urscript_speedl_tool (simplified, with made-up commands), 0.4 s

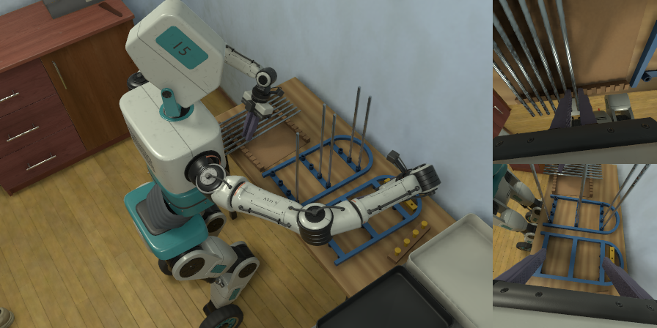R 303 1232 865, -28 84 47, 86 1 50, 128. L -104 1410 1280, -34 91 -24, 58 0 -81, 15. Base. Camera 2189, -6 78 63, 100 8 0

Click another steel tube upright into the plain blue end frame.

right: speedl(in_tool([0.000, 0.000, 0.000, 0.00, 0.00, 0.00]), a=5)
right: rq_move(0)
left: speedl(in_tool([0.005, -0.001, 0.012, 0.00, 0.00, 0.00]), a=5)
left: rq_move(225)
set_base([0.000, 0.000, 0.000])
